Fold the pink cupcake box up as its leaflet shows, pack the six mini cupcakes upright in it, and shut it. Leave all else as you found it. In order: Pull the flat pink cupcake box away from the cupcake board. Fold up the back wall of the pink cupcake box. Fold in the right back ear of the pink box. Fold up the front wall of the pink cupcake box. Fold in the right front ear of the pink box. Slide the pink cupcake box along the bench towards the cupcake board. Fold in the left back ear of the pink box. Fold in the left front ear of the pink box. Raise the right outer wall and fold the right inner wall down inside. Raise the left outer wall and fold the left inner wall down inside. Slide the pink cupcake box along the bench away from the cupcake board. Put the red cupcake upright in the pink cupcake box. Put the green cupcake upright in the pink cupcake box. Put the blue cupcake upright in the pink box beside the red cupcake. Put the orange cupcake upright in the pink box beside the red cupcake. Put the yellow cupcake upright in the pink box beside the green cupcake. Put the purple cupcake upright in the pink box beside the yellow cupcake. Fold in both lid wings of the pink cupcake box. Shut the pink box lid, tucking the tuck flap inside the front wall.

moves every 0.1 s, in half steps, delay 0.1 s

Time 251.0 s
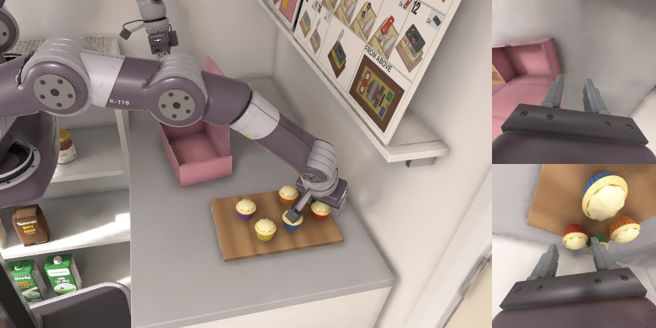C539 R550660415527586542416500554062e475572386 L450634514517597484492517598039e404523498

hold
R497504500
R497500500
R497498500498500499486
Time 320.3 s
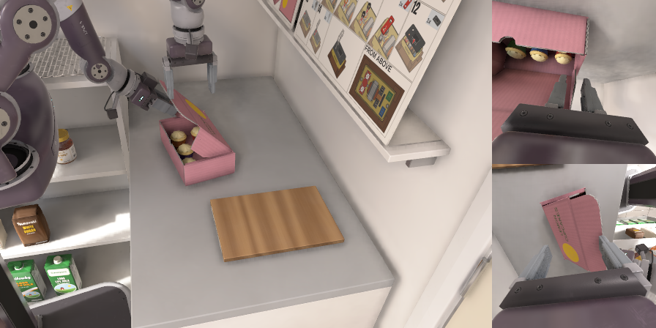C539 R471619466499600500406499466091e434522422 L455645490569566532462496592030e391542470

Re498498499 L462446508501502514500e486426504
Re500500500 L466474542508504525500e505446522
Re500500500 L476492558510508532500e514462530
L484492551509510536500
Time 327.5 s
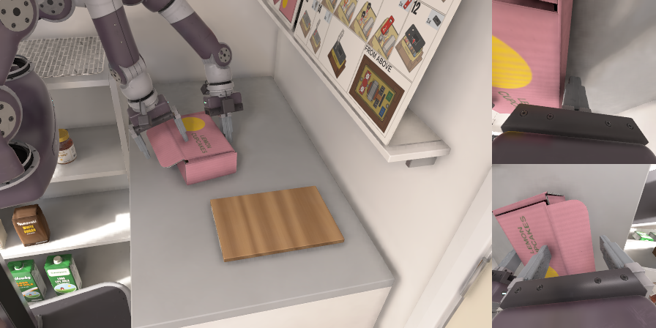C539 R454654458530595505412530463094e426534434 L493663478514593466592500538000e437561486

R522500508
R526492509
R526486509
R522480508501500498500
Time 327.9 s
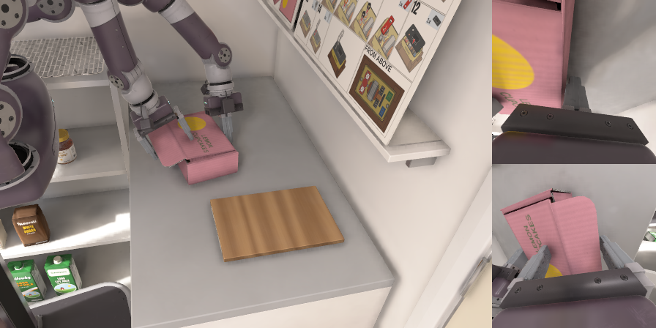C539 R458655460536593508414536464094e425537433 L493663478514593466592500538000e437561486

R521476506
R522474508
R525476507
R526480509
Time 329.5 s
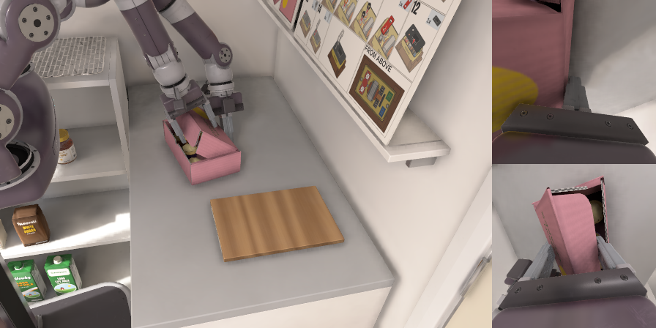C539 R474648467532594506413532463079e434533433 L493663479514593466592500539000e437561486

hold
hold
R499502494496496507500
R500506490493492515497
R493506489495494516500
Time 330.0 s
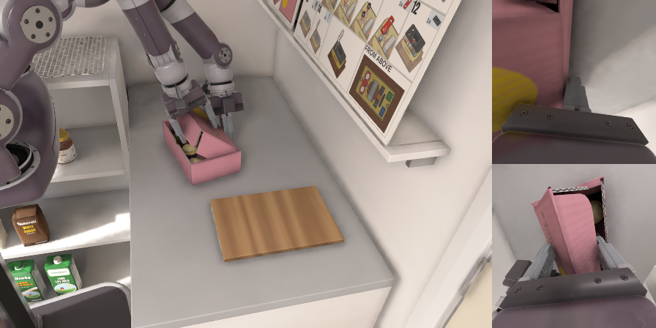C539 R474648467529596505413529460079e435533433 L493663479514593466592500539000e437561486

R480506486494498513490
R473502483494500511500
R468498482495500509490
R470498483
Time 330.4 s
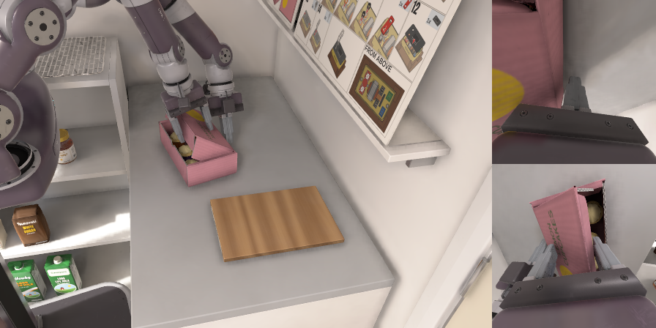C539 R471647465522597504412522458061e436533432 L493664478514593466592500538000e437561486

R476502488497500503496
R485508493
R492512494
R494512495
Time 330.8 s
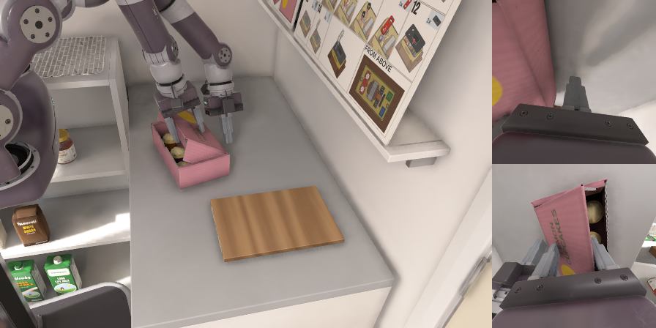C539 R468647463522598503412521458059e435531432 L493663478514593466592500538000e437560486

hold
hold
R493506496500498497500
R488504498504496493513
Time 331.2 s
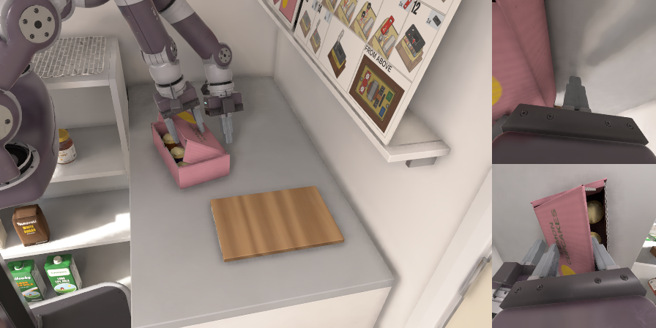C539 R468647463523597504412522458059e434531432 L493664478514593466592500538000e437561487

R487506497
R485508496497498503500
R488508493494500511500
R488510490491500514503
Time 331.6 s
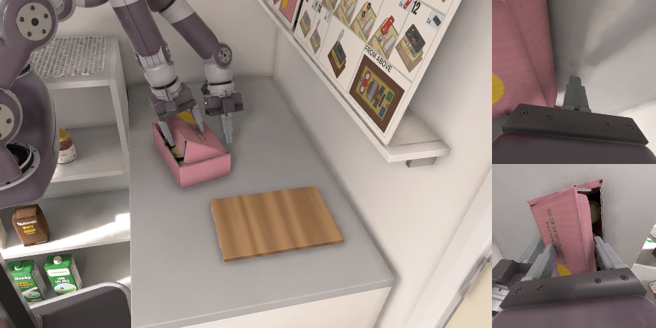C539 R466648463524597505413524457074e433531432 L493663478514593466592500538000e437561486

R486508491493500515500
R485506490494500513510
R488508493493500512500
R492506494493500512500
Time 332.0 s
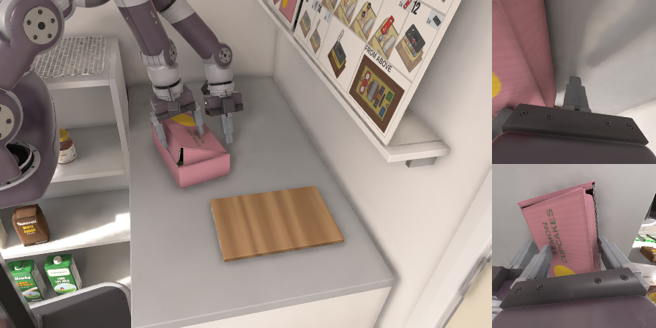C539 R464649462515599501411514456088e435532433 L493664478514593466592500538000e437561486

hold
R497502497
hold
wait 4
R496506499
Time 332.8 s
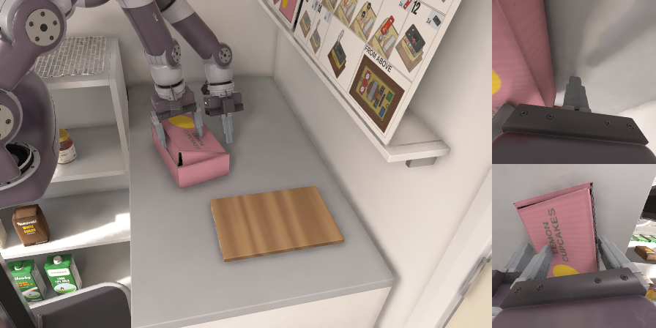C539 R463650462511599498411510456088e436533433 L493664478514593466592500538000e437560486

R494510501497500503497
hold
hold
R500502500500498500500
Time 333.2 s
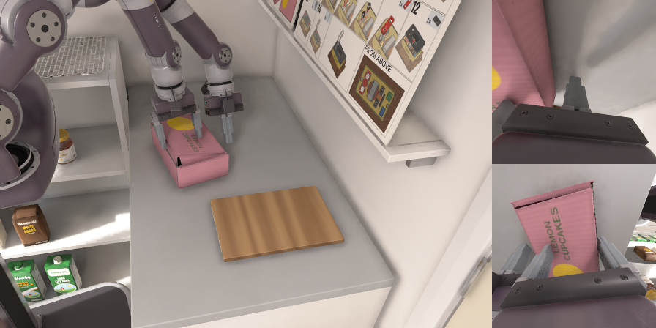C539 R463651462510599498411508456085e436534434 L493664478514593466592500538000e437561486

R502502501501498498496
R502502501
R503502503501500498500
hold
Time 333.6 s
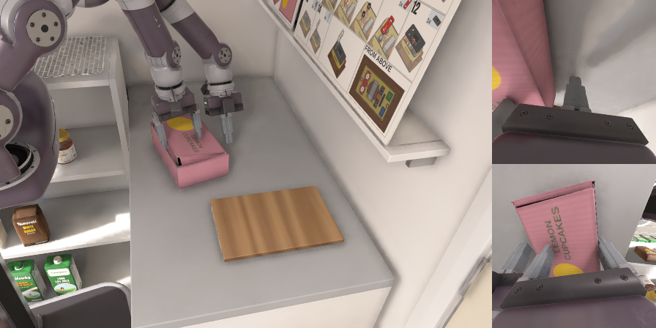C539 R463651462511599498411509455082e436534434 L493663478514593466592500538000e437561486

hold
R500500497500500500495
hold
hold
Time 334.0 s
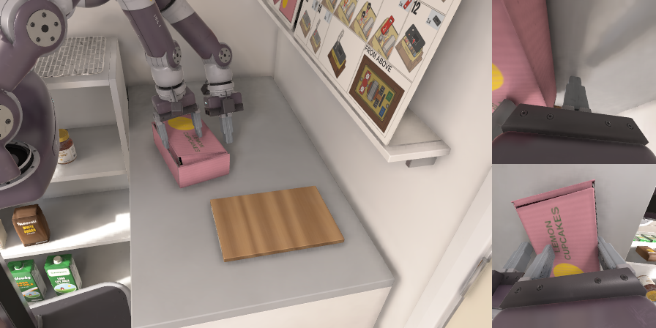C539 R464651463512599499411511456079e436534434 L493663478514593466592500538000e437561486

hold
R496502499497500503500
R491500498496502507508
R491502498494502511500
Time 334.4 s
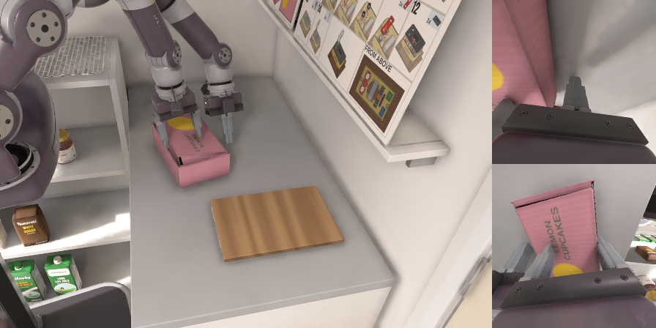C539 R463651463511599498411509456078e436534434 L493663478514593466592500538000e437561486

R494504498494500511507
R497504497494500511500
R497506497495500509500
R497504497498500506500
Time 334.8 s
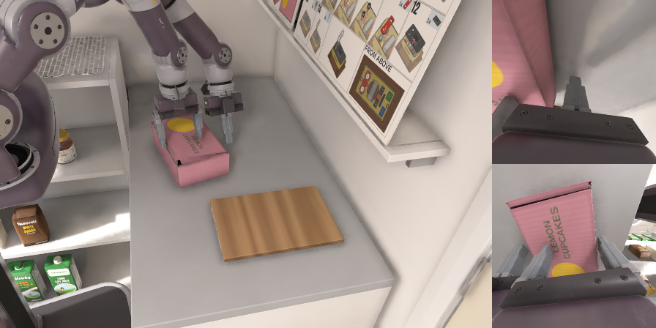C539 R463651462504600495410501456086e437536434 L493663478514593466592500538000e437560486

hold
hold
R496504499495500506500 L488468534500494500500
R493502499494500511508 L476440568500486500510
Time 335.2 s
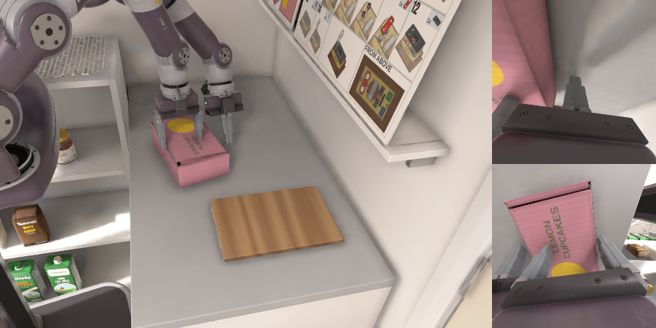C539 R463651462502600494410499456087e438536434 L493663479514593466592500539000e437561486

R488486490 L461430579503478503500
R482470478501498498500 L449434575506472505509
R469472472502500494500 L440434570508470506500
R456486472502500494500 L436434566508470506511
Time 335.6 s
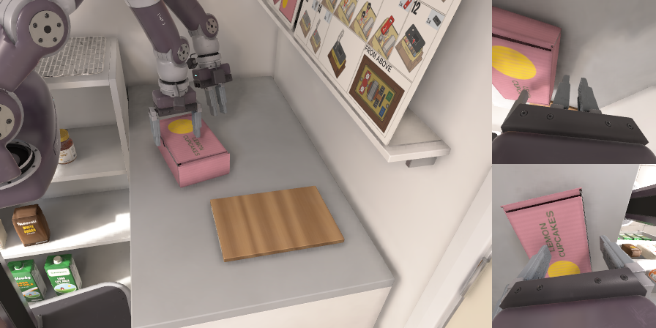C539 R460648460500600493410497456094e437534433 L484649496518594471584500555019e429546494

R451494475 L437436567506470508500
R454500478501500498500 L441442566506470508500
R469518485501500498500 L461464541505482507500
R482536490
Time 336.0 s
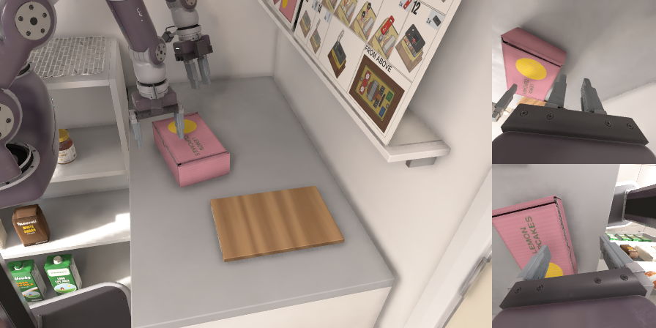C539 R450648455503600494410500456094e431528431 L472636510520596480570500571030e417532498

R494536495
R500528497
R500516497
hold
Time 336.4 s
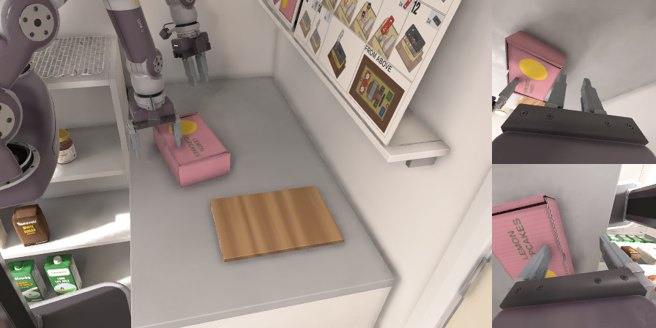C539 R449654454504600495410501456094e432532434 L471635510519596480570501572030e416531498

hold
hold
hold
R502472491497502503500 L465482505502490504521
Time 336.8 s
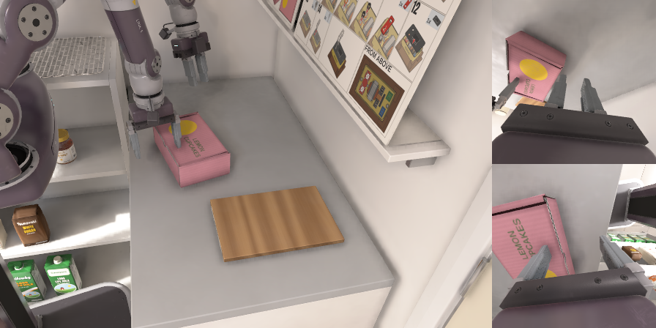C539 R449654454505600496410502456094e432532434 L471636510519596480570501572030e416531498

R507436482497506503500 L430466510504480508540
R519426464502516501500 L414458507505476509525
R531440443503526500500 L411458505505476512523
R543450432503530500500 L414460507505478512500
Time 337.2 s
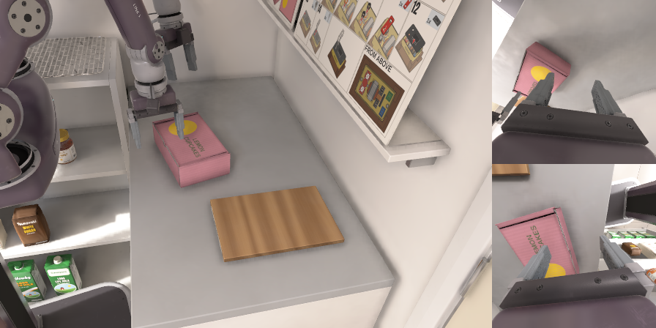C539 R452642449504600496407502464094e431524427 L457629513516598485559502581087e408523496

R549456431503532500500 L423464509505480512500
R547458433504532498500 L452478505502488510500
R546458431504532498500 L482492500
R546456431504532498500 L494498498
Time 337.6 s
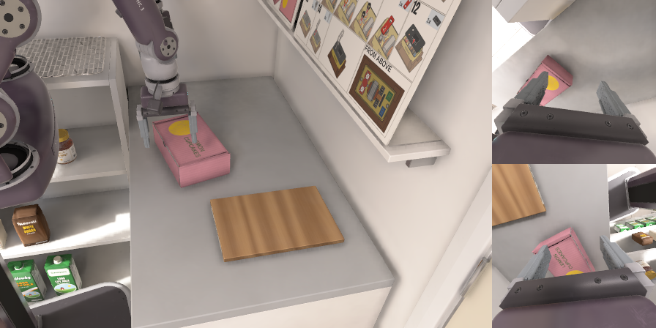C539 R462633435503600499401503486094e433517413 L445623514511599490549504587094e398515493

R547456433504532498500
R546456431504532498500
R542460436504528498500
R526474459501518498500
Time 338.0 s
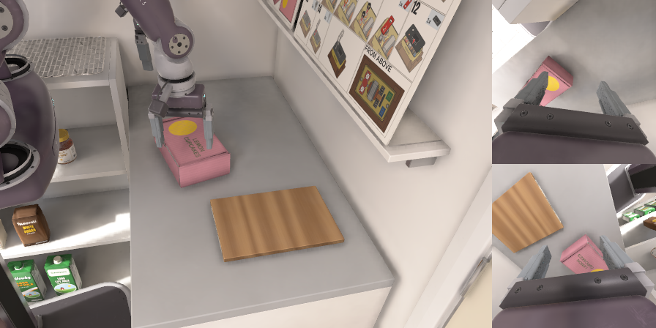C539 R472624421504600503401504510094e432512401 L444623514511599489549504587094e398515493

hold
hold
hold
hold
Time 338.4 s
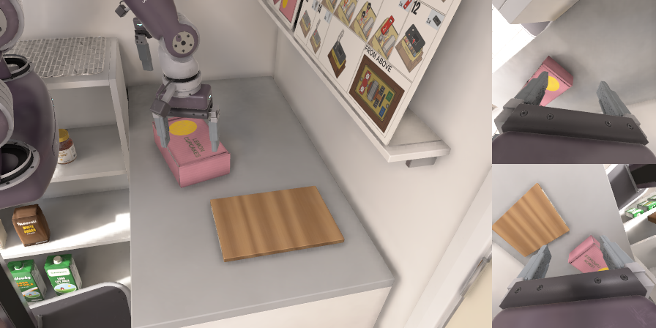C539 R475622418505600502401504515094e432511397 L445623514511599490549504587094e398515493

hold
R498498496
L497498497
hold
hold
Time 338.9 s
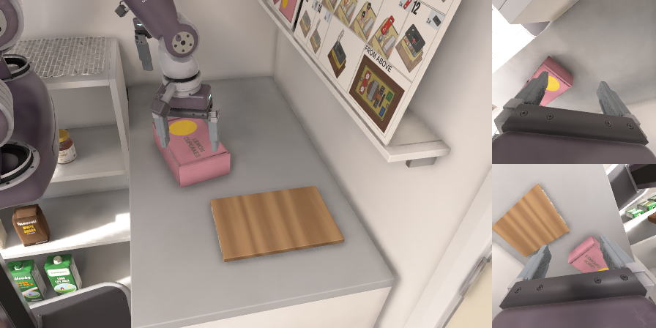C539 R475622418505600502401504515094e432511397 L444623514511599490549504587094e398515493

L498498499
hold
hold
hold
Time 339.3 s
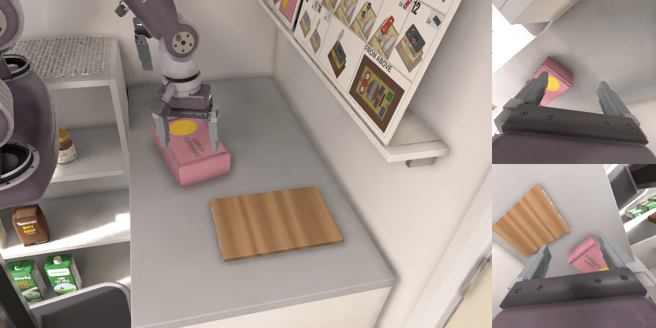C539 R475622418505600502401504515094e432511397 L444623514511599490549504587094e398515493

hold
hold
hold
hold
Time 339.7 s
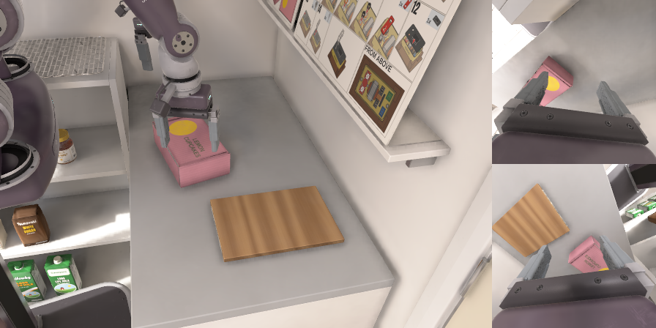C539 R475622418505600502401504515094e432511397 L444623514511599490549504587094e398515493

done
